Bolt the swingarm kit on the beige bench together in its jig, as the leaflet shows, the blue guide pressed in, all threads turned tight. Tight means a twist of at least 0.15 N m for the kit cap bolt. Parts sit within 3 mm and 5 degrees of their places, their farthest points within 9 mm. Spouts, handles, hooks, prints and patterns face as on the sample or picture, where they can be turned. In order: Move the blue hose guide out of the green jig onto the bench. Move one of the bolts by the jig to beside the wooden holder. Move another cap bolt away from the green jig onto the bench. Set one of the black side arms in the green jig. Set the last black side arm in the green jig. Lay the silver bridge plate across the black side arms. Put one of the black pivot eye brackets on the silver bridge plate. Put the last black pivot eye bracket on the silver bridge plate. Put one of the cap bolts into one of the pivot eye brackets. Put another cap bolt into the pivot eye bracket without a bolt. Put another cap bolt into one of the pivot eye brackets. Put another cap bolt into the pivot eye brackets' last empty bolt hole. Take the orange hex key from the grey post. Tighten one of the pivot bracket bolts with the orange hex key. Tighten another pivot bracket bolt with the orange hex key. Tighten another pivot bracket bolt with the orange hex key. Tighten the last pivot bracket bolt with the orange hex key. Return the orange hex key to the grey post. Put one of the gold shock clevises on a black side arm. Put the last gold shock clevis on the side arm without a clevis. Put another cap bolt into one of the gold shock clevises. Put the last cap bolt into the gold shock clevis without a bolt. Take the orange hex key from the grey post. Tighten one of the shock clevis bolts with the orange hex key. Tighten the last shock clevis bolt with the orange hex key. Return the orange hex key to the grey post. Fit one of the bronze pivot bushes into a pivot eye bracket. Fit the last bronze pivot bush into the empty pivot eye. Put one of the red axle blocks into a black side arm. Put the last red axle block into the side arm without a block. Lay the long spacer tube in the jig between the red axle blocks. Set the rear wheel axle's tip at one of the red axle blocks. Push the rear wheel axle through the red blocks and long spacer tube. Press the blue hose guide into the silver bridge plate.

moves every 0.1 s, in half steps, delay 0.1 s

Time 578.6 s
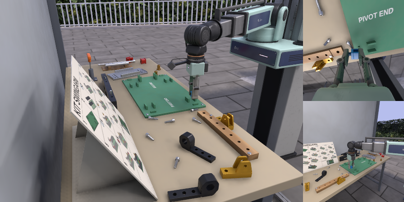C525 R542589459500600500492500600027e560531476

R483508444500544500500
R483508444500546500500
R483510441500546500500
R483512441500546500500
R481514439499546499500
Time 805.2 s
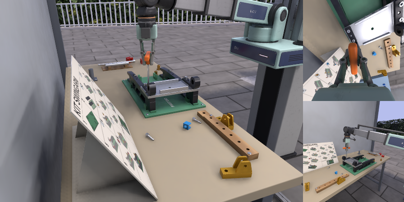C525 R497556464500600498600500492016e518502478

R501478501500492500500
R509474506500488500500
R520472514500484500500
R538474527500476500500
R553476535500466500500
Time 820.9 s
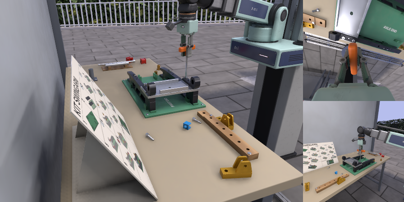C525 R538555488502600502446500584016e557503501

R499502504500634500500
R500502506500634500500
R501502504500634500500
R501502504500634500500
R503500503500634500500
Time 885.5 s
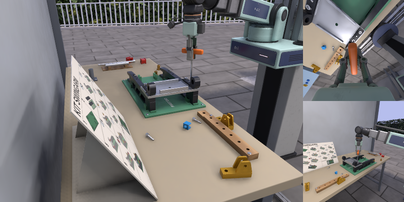C525 R541556479502600499555500584016e560503494

R500502500500508500500
hold
R500502500500504500500
R500502500500494500500
R500502500500484500500
R500502500500482500500
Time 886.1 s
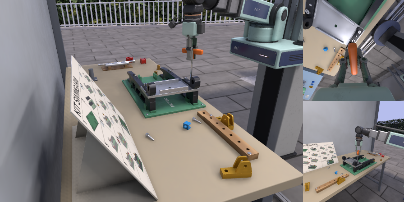C525 R541556479502600499558500582016e560503494

R500500500500486500500
R500496500500492500500
R499490499500494500500
R499484499500494500500
R497480500500494500500
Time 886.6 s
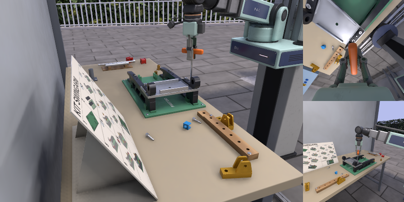C525 R541555479502600499550500587016e560503494

R487474499500498500500
R470470499500502500500
R438470495500508500500
R408476491500512500500
R385484488500516500500
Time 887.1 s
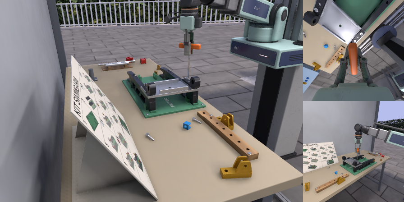C525 R537550478502600499549500587016e555498493

R375492487500516500500
R373500487500516500500
R371504488500516500500
R377510488500516500500
R390512490500516500500
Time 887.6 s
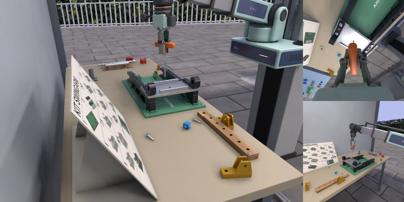C525 R511548476502600499559500581016e530496489

R418518492501512501500
R443518495500508503500
R472512497
hold
hold
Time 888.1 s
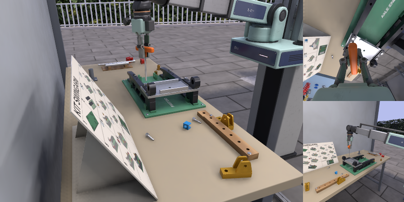C525 R493551474502600499566500575016e514499487

hold
R500510500500494500500
R500518500501488499500
R500520500
R500514500500496500500
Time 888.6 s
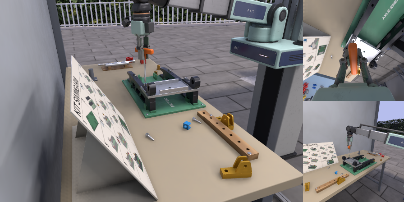C525 R493553474502600499563500578016e514500487

R500508500500506500500
R500506500500512500500
R500504500500514500500
R500504500499512499500
R500502500499508499500
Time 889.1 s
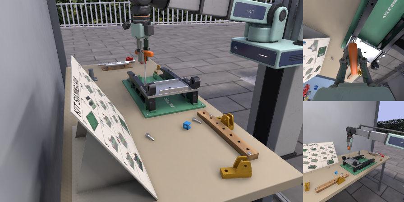C525 R493555474502600499567500575016e513502487

R500504500499506499500
hold
hold
hold
R501500499500512500500
R503500500500522500500
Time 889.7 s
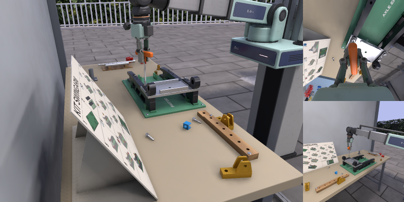C525 R493556475502600498569500572016e513502487

R503500500500522500500
hold
hold
hold
R500500500499498499500
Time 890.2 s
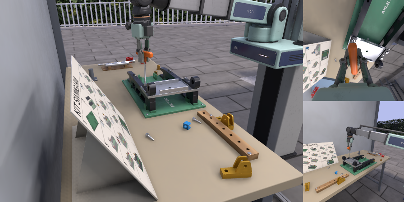C525 R493556474501600499575500566016e514502487

R500500500499490499500
R500500500499488499500
R500500500500490500500
R500496500500492500500
R500490500
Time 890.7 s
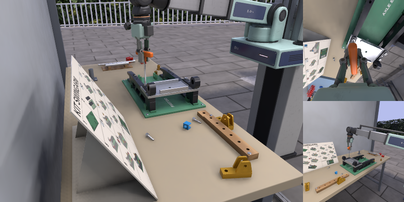C525 R493556475501600498571500571016e514502488

R500484500500494500500
R500476500500494500500
R500456500
R496440501
R486448514500502500500
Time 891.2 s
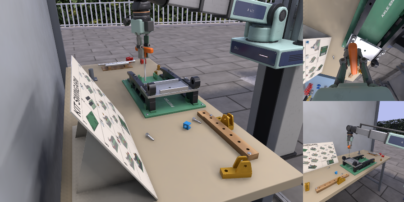C525 R493550474502600498568500574016e514499487

R471474530500506500500
R448496553501512499500
R430504571501516499500
R417506587500518500500
R412508593500518500500
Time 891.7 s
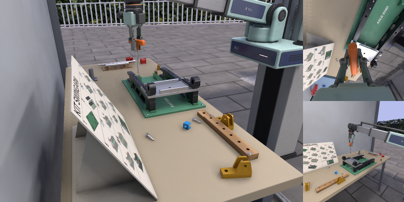C525 R484546484502600498573499569016e506493494

R409508596500518500500
R409508596501518501500
R408508597501520501500
R408508597501520501500
R408508597500518500500
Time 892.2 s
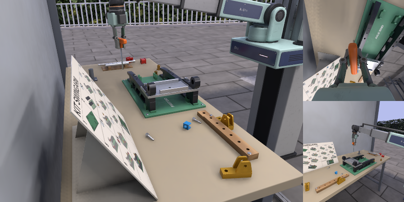C525 R464548505502600498582500558016e489495511

R409508596500518500500
R409510596500518500500
R409510596501518501500
R408512597501516501500
R408512597501516501500
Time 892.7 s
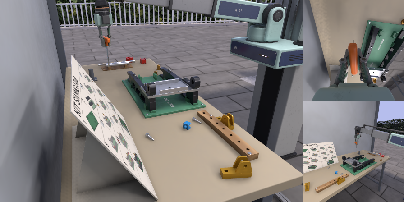C525 R444550526502600498589500546016e470496530

R409514596500516500500
R409516596500516500500
R409518596500514500500
R410520594501512501500
R419526586501508501500
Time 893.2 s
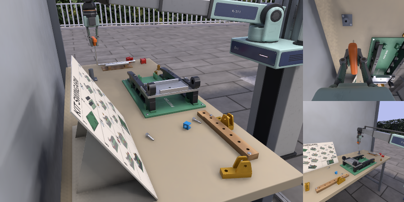C525 R425553547501600498594499535016e450499548

R430530574501506501500
R454532550
R475528529
R490520510
hold
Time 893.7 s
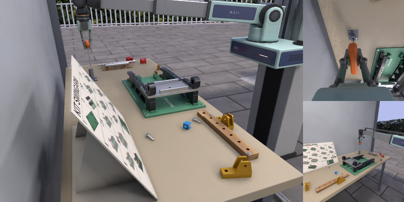C525 R413559560501600498595500532016e437504561

hold
hold
hold
R501510499
R503518500
R501524501
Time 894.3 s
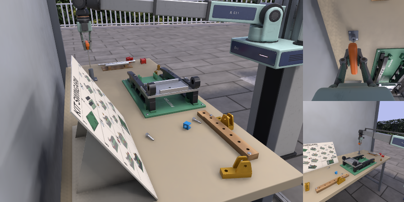C525 R413561560501600498595500532016e437506561

R500522500
hold
R500506500
hold
hold
hold
